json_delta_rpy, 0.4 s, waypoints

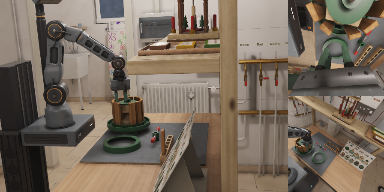R 373 80 219, -1 2 -100, 92 39 0, 32. Base. Camera 875 -1728 657, -20 95 -22, 98 19 -6

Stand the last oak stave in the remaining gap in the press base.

{"arm": {"position": {"x": 98.6, "y": -112.1, "z": -17.8}, "rotation": {"roll": -0.3, "pitch": -0.3, "yaw": -9.0}}}
